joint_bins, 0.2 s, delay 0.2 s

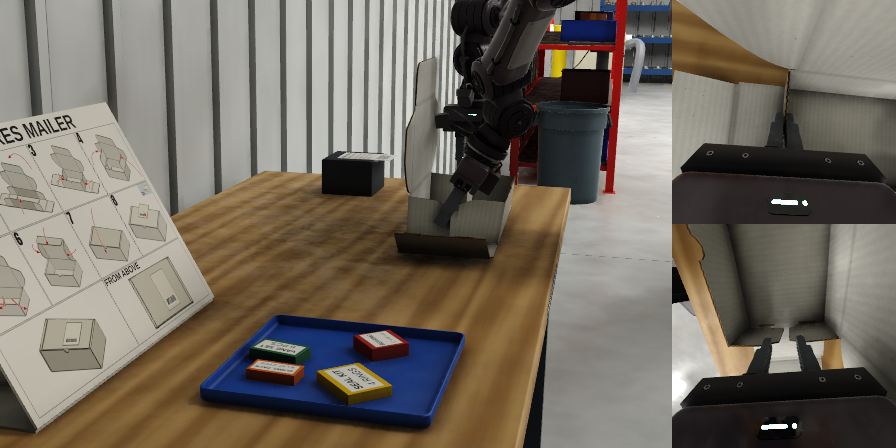R joints 88 24 -120 90 -59 -2 65, 465 -114 87, -1 0 -100, 100 1 -1, 35. L joints 70 34 -115 98 -38 -46 142, 485 121 41, 49 1 -87, 2 -100 0, 2. Torso joints 840. Base. Camera 258 1650 400, 25 -94 -23, -97 -26 0

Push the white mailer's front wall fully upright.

128 128 128 128 128 128 128 83 128 128 128 128 129 128 127 66 128 128 128 128
